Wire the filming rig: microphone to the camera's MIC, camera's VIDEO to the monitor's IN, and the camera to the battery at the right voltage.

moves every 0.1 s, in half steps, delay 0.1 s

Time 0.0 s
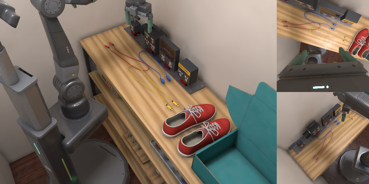C547 R492693528500600500581500441110e410632486

hold
R498502500
R498510500e500510500
R500520500e500522500
R500530500e500534500
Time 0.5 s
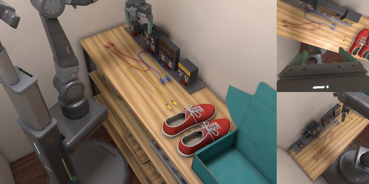C547 R492694528500600500581500441110e410633486

R498538500e500540500
R498548500e500542500
R498552500e500542500
R500548500e500542500
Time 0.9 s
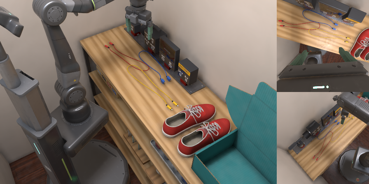C547 R492704528500600500581500441110e410641486

R500540500e500542500
R498540500e500542500
R498542500e500542500
R498542500e500542500
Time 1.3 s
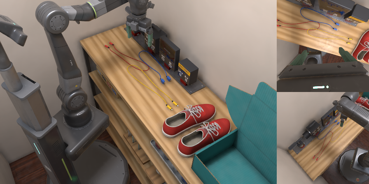C547 R492713528500600500581500441110e410650486

R500540500e500542500
R500540500e500542500
R500538500e500542500
R498540500e500542500
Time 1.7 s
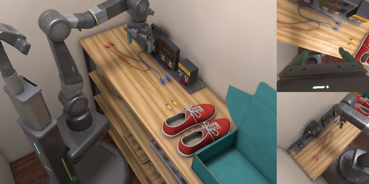C547 R492722528500600500581500441110e410659486

R498542500e500542500
R498542500e500542500
R500540500e500542500
R500542500e500542500
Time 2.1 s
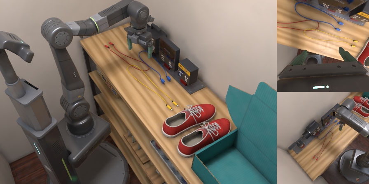C547 R492731528500600500581500441110e410668486

R498542500e500542500
R498540500e500542500
R498540500e500542500
R500540500e500542500
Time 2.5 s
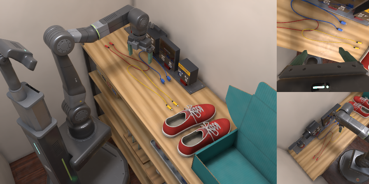C547 R492740528500600500581500441110e410677486

R500534500e500542500
R500526500e500538500
R498516500e500524500
hold
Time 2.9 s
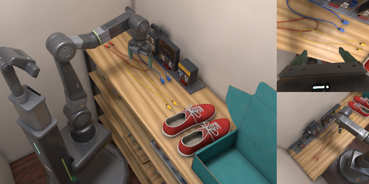C547 R492747528500600500581500441110e410686486

hold
hold
hold
R494498513502494498460
R485496528505488497460
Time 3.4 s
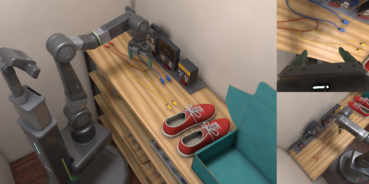C547 R492748528500600500581500441110e409687486

R471494548507478495460
R460492566509470495500
R455492575511466496460
R454496577513464494460
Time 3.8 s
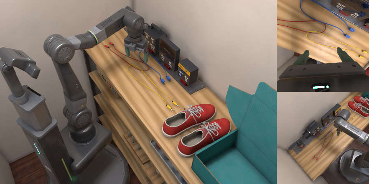C547 R486746538502600505589500454086e407687485

R454500579513462496462
R452502579514462498500
R454504579514464498500
R452504577514464498500
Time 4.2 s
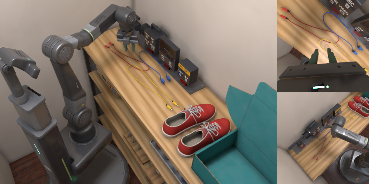C547 R477746555503599515598500481030e407687484

R454508577514464498500
R454508577514464500500
R454510577514464502500
R454512577514464502500
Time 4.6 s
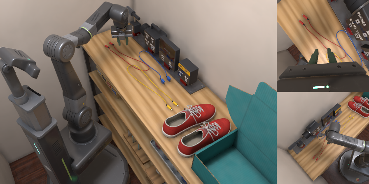C547 R467747572499597525600500508030e408687486

R455514575513464504500
R455514573513462504500
R455516573513462504500
R455518573513464506500
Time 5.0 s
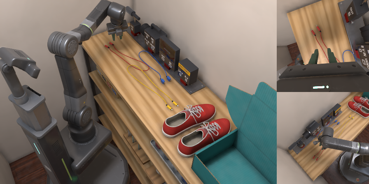C547 R457750588488594532594500535030e411688493

R457518574513464508500
R457520572513464508500
R458524568511466508500
R461528562511468508500
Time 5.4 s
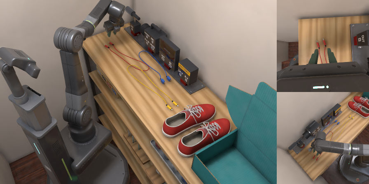C547 R447755604474590535581500559030e415689504

R472524544509474508500
R483516526505484505500
R492508509
hold
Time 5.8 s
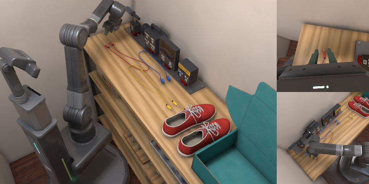C547 R441760615464587534568500573030e418692514

R500498498
hold
hold
hold
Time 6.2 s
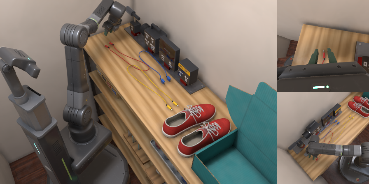C547 R441760615463587534568500573030e418692515

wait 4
R499498496
hold
hold
R500498498
hold
R500500498
R503510496500498500500
R505520495
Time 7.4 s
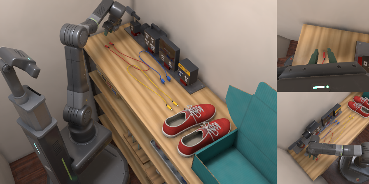C547 R441760615463587534568500573030e418692514

R510534492
R510544490
R512548488
R512548490
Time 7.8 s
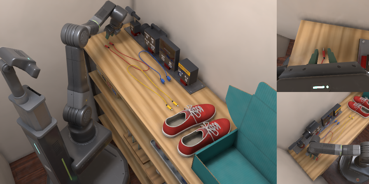C547 R443767614463587534567500574030e419693516

R508542491500498500500
R503536494
R503524496
R500514498
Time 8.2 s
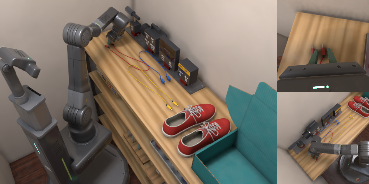C547 R444777612463587533567500575030e420693518

hold
hold
R498500498500500500469
hold
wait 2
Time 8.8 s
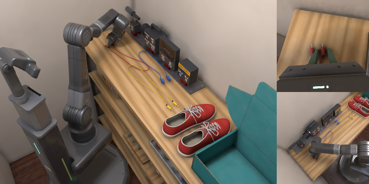C547 R445779612463587533567500574031e421694518

hold
hold
hold
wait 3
R500494500500504500500
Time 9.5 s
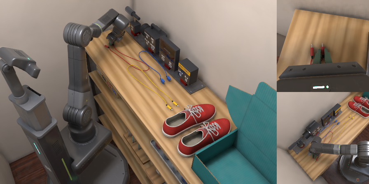C547 R445779612463587533567500574010e421694518

R502490500500508500500
R506484503500518500500
R507480505502528500500
R509480508502536498500
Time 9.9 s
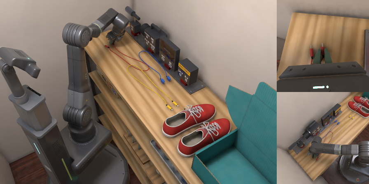C547 R446776613466587537574500567010e420693517

R511482508500538498500
R513484508500538500500
R515484509500538500500
R517484509500538500500
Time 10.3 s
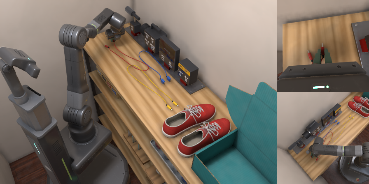C547 R448773615478587545590500544010e417691513

R514486511500538500500
R514488511502538500500
R517488509502538500500
R517488509500538500500
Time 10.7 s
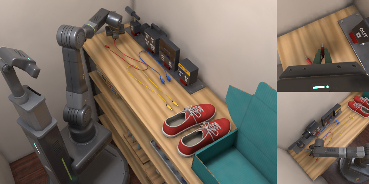C547 R452770618491586550599500517010e415691510

R517488509500538498500
R516490511500538498500
R516490511500538500500
R517490509500538500500
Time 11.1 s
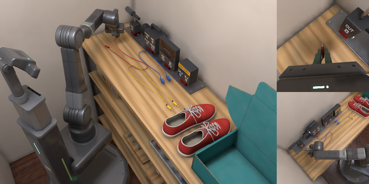C547 R455768620506587550599500489010e414690510

R517490509500538500500
R517490509502540500500
R519492509502540500500
R519492509500538500500
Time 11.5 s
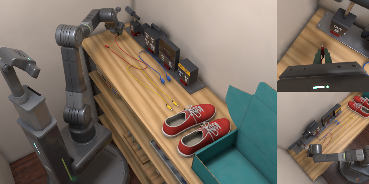C547 R459766622520586546592500461010e413691512

R519494509500538500500
R517494509500538500500
R517494507500538498500
R519496507500538498500
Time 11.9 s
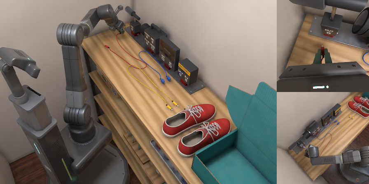C547 R463765625532587539577500436010e413693517

R519496509502538500500
R521500510500534500500
R521504510500528500500
R517508509500518500500
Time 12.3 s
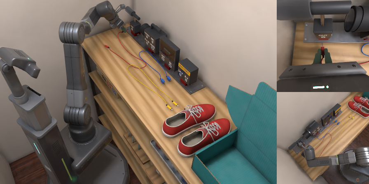C547 R467765627541586529558499418010e413695524

R511506506500508500500
R506502501
hold
hold
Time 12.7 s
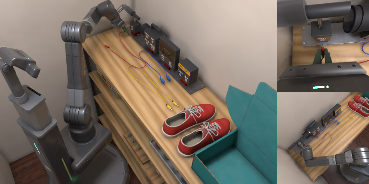C547 R469766628543586526553500415010e414697528

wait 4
R504500501500502500500
R510500504
R515500507
R521498510502502500500
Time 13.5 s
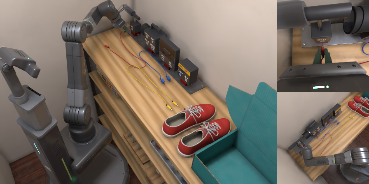C547 R471767629543586526552499415010e415697529

R522498512
R522498512
R524500512
R524500514
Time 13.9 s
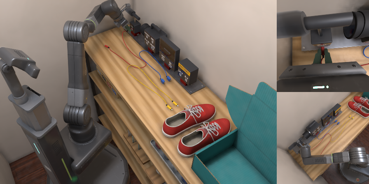C547 R474767631542587525551500414010e416699532

R522500512
R517500509
R511500506
R504500503
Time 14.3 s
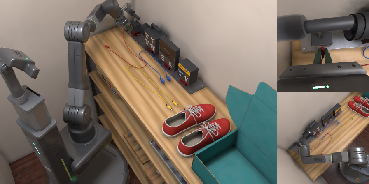C547 R475767632542588525551500414010e417700534

R500500500
R498500498
hold
hold
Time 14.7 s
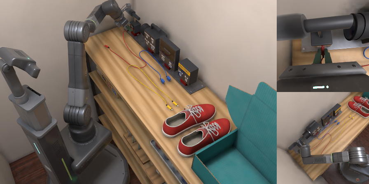C547 R475767632543587526551500414010e417699533

hold
R501500496500500500520
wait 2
R498498498
hold
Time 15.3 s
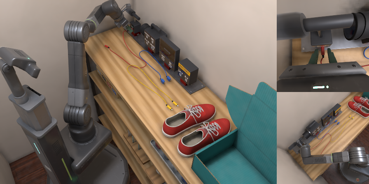C547 R475767632543587526551500414030e417699532

hold
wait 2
R495480495500496500500
R488462490500492500500
R486466489500488500500
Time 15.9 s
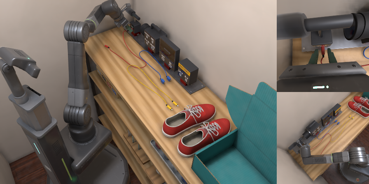C547 R474766631543587526552500415030e416699532

R489482492500482500500
R486488489500474500500
R479488482500468500500
R475490479502464500500
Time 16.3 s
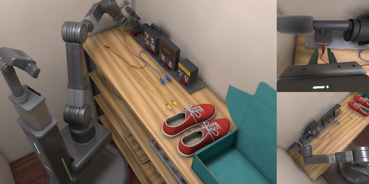C547 R471761630539587532563500423030e415696526

R473496479500462500500
R473500479500462500500
R473500479500462500500
R473502477500462500500
